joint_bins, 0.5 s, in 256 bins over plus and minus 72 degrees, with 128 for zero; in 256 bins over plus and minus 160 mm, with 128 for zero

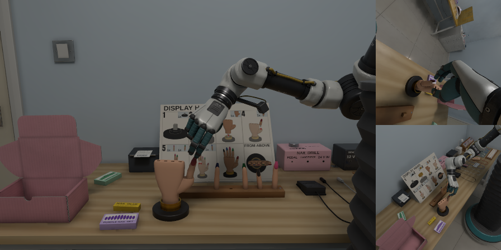R joints -1 35 113 59 -69 -76, 449 -296 184, 48 -13 -87, 20 98 -3, 24, tips 15 27 124, 24 67 125, 7 66 125, -10 40 66, -22 39 59. Torso joints 459. Base. Camera 362 423 387, 15 -97 -18, -99 -15 -2

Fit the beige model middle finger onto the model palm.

99 135 149 82 150 196 65 128 128 128 128 128 128 128 128 128 128 128 128 128 128 128 128 128 128 128
